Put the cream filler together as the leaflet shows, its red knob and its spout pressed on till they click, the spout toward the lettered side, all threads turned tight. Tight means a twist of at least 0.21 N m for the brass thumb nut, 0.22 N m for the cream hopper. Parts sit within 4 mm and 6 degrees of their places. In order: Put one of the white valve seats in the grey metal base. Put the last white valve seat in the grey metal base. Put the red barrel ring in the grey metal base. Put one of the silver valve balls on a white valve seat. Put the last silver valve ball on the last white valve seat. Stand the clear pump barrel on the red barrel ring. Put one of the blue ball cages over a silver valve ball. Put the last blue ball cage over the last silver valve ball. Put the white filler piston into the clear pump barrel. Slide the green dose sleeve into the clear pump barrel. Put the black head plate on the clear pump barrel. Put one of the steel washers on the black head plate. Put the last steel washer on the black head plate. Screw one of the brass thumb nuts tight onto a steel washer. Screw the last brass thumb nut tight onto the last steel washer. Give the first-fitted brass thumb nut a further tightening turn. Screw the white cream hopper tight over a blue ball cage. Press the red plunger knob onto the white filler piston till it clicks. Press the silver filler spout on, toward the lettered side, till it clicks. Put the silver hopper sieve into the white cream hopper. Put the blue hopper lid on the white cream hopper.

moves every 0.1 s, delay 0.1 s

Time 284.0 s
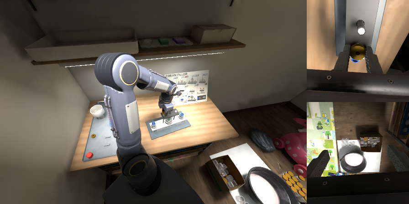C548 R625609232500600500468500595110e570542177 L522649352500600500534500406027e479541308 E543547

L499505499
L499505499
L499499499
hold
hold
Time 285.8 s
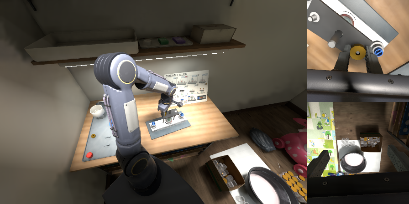C548 R625609232500600500468500595110e569543177 L522650351500600500426500433027e476542311 E543547

L499499500500556500500
L499499500500555500500
L499499500500556500500
L499499500500555500500
L499499500500554500500
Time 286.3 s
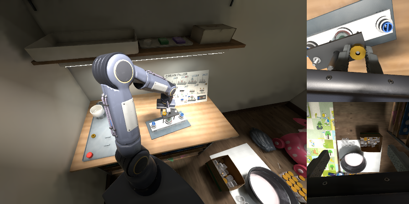C548 R625609232500600500468500595110e570542177 L522650352500600500403500526027e474543312 E543547

L499499500500555500500
L499499499500556500500
L500499499500555500500
L500499499500555500500
L500499499500556500500
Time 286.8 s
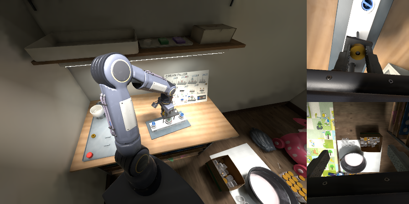C548 R626609232500600500468500595110e570542177 L522650352500600500468500595027e472544313 E543547

L500499499500555500500
L500499499500555500500
L500499499500555500500
L500499499500555500500
L500499498500555500500
